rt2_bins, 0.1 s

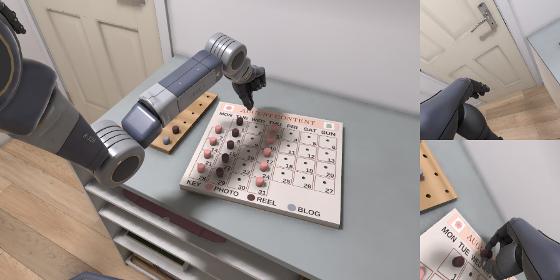R 584 -426 841, 0 -29 -96, 100 -1 0, 6, tips 15 31 124, 16 59 126, 7 45 63, -10 42 57, -22 42 51. L 514 207 1006, 0 0 -100, -100 0 0, 96, tips 15 12 123, 21 -106 124, 4 -106 125, -13 -107 122, -28 -104 102. Base. Camera -80 -486 1353, 69 18 -70, 23 -97 -3

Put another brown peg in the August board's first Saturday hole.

0 123 110 128 128 128 130 255 128 128 128 128 128 128 128 128 128 128 128 128 128 128 128 128 128 128 128 128 128 0 128 128 128 128 128 128 128 128 128 128 128 128 128 128 128 128 128 128
